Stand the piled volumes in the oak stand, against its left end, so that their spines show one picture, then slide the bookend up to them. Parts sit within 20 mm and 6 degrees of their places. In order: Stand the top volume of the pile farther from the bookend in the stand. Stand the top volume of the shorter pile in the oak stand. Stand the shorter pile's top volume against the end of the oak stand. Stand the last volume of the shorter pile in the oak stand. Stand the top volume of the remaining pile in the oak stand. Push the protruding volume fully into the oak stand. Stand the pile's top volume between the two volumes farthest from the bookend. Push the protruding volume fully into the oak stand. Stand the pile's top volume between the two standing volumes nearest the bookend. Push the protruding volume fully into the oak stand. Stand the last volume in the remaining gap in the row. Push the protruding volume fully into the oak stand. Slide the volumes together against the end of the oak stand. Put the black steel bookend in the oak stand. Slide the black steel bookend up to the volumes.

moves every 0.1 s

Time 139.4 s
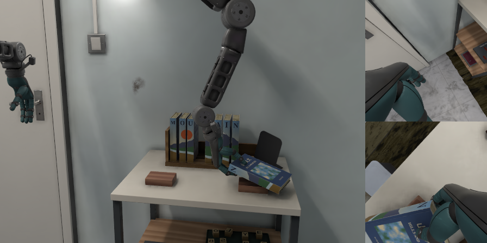C513 R545608539590543499457590501021t518529624i520566624m504564625r487564621e542479552 L350566562499583445491445417096t515512623i521394624m504394625r487393622e338494481

R518476498503499516500t496533485m500487495
R522473497504499519500
R523472496504499521500
R522475496503499519500
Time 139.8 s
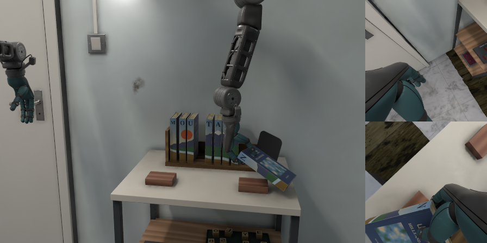C513 R554598538574567504433574505021t516529624i520566624m503564625r487564621e552460554 L351566562499583445491445417096t515512623i521394624m504394625r487393622e338494481

R518480497502499515500
R514485497502499512500
R513486497502500510500
R514486498502500509500
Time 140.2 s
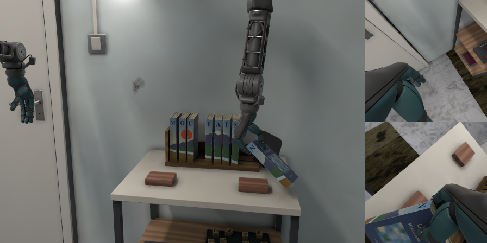C513 R560591537559580507419559507021t516529624i520566624m503564625r487564621e555450556 L351566562499583445491445417096t515512623i521394624m504394625r487393622e338494481

R512484499503499511500
R507479501505498514500t496533485
R498476503507498517500
R482477509509498517500
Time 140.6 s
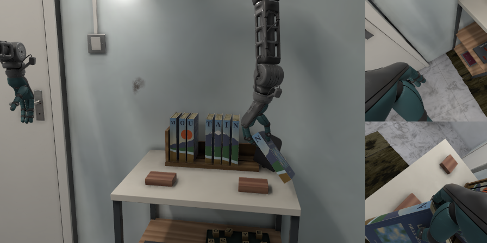C513 R562583538541590514409541508021t515529624i520566624m503564625r487565621e556444559 L351566562499583445491445417096t515512623i521394624m504394625r487393622e338494481

R466480513511497516500
R455485518513496515500i501486496
R451491519514496514500
R449496521515497514500
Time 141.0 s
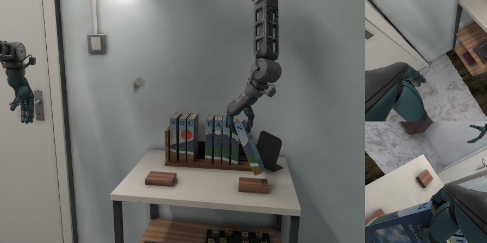C513 R546577544521593530402520509022t515528624i521565624m503564625r487565621e557442560 L351566562499583445491445417096t515512623i521394624m504394625r487393622e338494481

R448500521515497514500
R448503521515496514500
R449505521515496514500
R455505518514497513500
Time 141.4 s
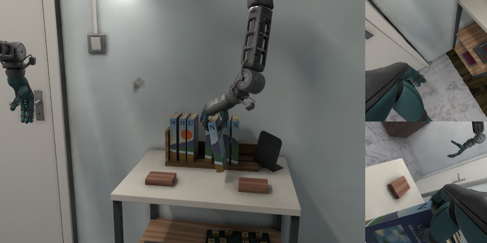C513 R520577555498585552400494505022t514528624i521565624m503564625r487565621e555450555 L351566562499583445491445417096t515512623i521394624m504394625r487393622e338494481

R463505515511498511500
R474504511508498507500
R483502508505499504500
R493500503
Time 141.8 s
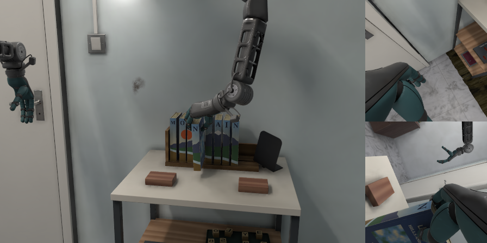C513 R507578561486577562402482501022t514528624i521565624m503565625r487566621e553457551 L351566562499583445491445417096t515512623i521394624m504394625r487393622e338494481

R498499501501500501500
hold
hold
R501500500500500500500
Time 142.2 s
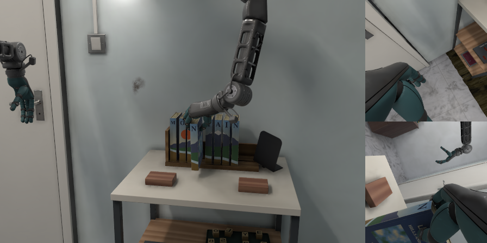C513 R507578561486576563402481501022t514528624i521565624m503565625r487566621e553458551 L351566562499583445491445417096t515512623i521394624m504394625r487393622e338494481

R501500501499500501500
R500500502497500501500
R500499503496500501500
R500499504496500502500
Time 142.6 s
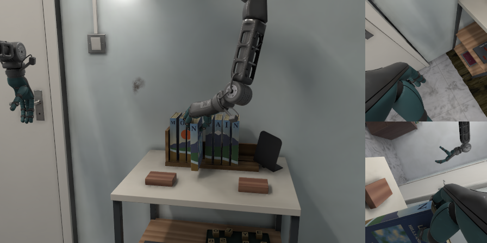C513 R507579562485579560402480501022t514528624i521565624m503565625r487566621e553457552 L351566562499583445491445417096t515512623i521394624m504394625r487393622e338494481

R500500504496500502500
R501500508496500501500
R502500513497500501500
R504500519
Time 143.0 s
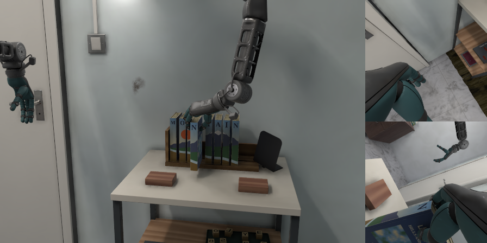C513 R507579565483582555403478503022t514528624i521565624m503565625r487566621e554456554 L351566562499583445491445417096t515512623i521394624m504394625r487393622e338494481

R504501524
R505501528500500500500
R506502528
R506502526
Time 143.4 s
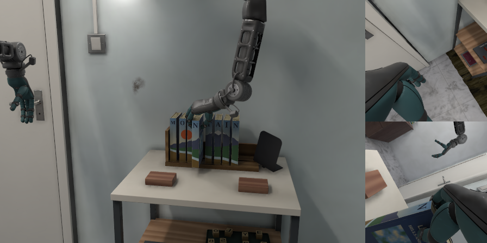C513 R508580575482582554403477503022t514528624i521565624m503565625r487566621e554456557 L351566562499583445491445417096t515512623i521394624m504394625r487393622e338494481

R504503522500500500500
R503505516
R502507509
R501506503t499535485i499487497m501486495
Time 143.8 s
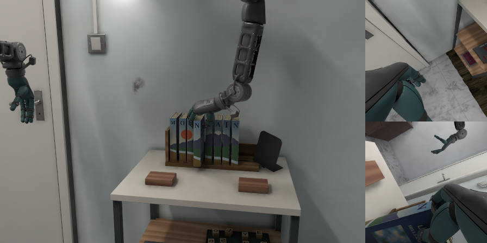C513 R510582583482582554403477502022t514528624i521565624m503565625r487566621e553458558 L351566562499583445491445417096t515512623i521394624m504394625r487393622e338494481

R500505501500500500500t499527490i500490497m501490496r501496499
R500503500t499509498i500497499m500496499r500499500
Rt500499500i500501500m500501500r500501500
Rt500497500i500503500m500503500r500503500
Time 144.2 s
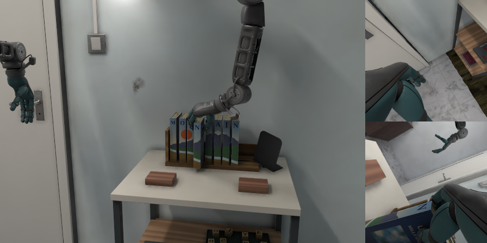C513 R510584583482582554403477502024t515526625i521566624m504565625r487566622e552460557 L351566562499583445491445417096t515512623i521394624m504394625r487393622e338494481

Rt500496499i500505500m500505500r500505500
Rt500491499i500511500m500509499r500507500
Rt500494500i500508501m500507500r500509500
Rt500497500i500502501r500508500
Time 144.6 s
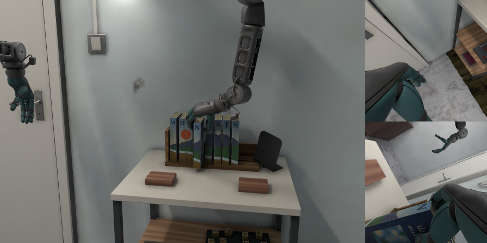C513 R510584583482582554403477502041t515519624i521575625m504574625r488573622e552459557 L351566562499583445491445417096t515512623i521394624m504394625r487393622e338494481

R500500499i500499500r500503500
R499500494r500501500
R497501487r500499500
R495503476r500498500
